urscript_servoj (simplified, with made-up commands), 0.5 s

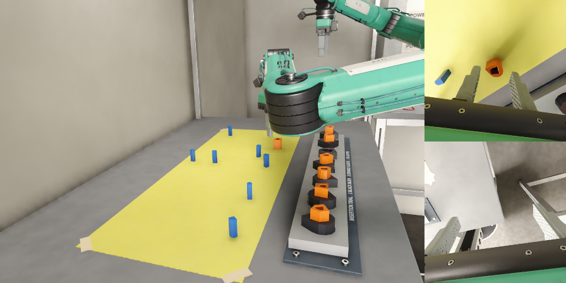R joints 115 65 -88 113 -71 108 -129, 480 -346 266, 0 0 -100, 0 -100 0, 110. L joints 78 28 -77 104 81 -99 31, 551 72 56, 0 0 -100, -68 -73 0, 44. Torso joints 570. Base. Camera 309 1012 326, 43 -86 -29, -90 -43 -5
right: servoj([2.0007, 1.1348, -1.5420, 1.9655, -1.2325, 1.8806, -2.2549])
right: rq_move(0)
left: servoj([1.3661, 0.4838, -1.3500, 1.8069, 1.4178, -1.7322, 0.5362])
left: rq_move(152)
set_torso([0.570])
set_base([0.000, 0.000, 0.0000])

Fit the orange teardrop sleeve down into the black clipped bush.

left: servoj([1.3289, 0.4881, -1.3692, 1.7999, 1.3790, -1.6997, 0.5331])
set_base([0.000, 0.000, -0.0001])
